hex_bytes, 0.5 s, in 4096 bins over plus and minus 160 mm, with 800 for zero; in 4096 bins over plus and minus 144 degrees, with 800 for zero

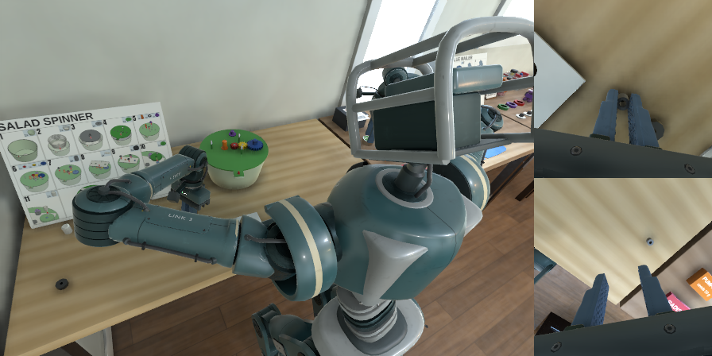R 396 492 780, 0 100 0, 13 0 99, 37. L -182 674 529, -11 97 -19, -84 1 54, 14. Base. Camera 695, 6 68 73, 100 -9 0

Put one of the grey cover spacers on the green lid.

800800800800800800AAE7F07FC6A8800800800FFF800800800
